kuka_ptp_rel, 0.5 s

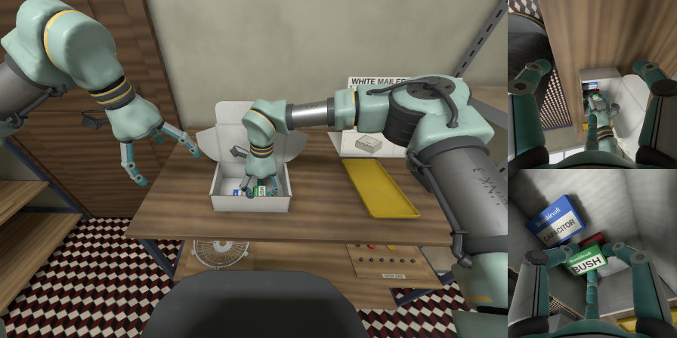R joints 105 12 -110 90 -101 88 -72, 501 -15 34, 0 -1 -100, 50 -86 0, 41, tips 0 -31 146, 23 12 146, -25 14 146. L joints 97 48 -63 114 -127 132 51, 454 213 203, 19 -16 -97, 86 51 9, 131, tips 0 73 147, 64 -37 147, -64 -37 147. Torso joints 251. Base. Head 1 42. Camera 110 2 473, 74 1 -67, 1 -100 0

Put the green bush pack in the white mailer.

R: PTP_REL {A1 6.70, A2 0.09, A3 2.07, A4 -1.97, A5 4.35, A6 6.05, A7 -5.32}
R: GRIP(53.6)
R: SET_thumb({thumb_x 0.0, thumb_y -6.2, thumb_z 0.5})
R: SET_index({index_x 8.2, index_y 5.6, index_z -0.5})
R: SET_middle({middle_x -6.8, middle_y 3.9, middle_z 0.4})
L: PTP_REL {A1 -8.86, A2 -1.33, A3 11.47, A4 -16.05, A5 9.11, A6 -8.22, A7 -0.67}
L: GRIP(96.2)
L: SET_thumb({thumb_x 0.0, thumb_y -9.1, thumb_z 0.5})
L: SET_index({index_x -15.1, index_y 9.1, index_z 0.4})
L: SET_middle({middle_x 14.1, middle_y 8.6, middle_z -0.1})
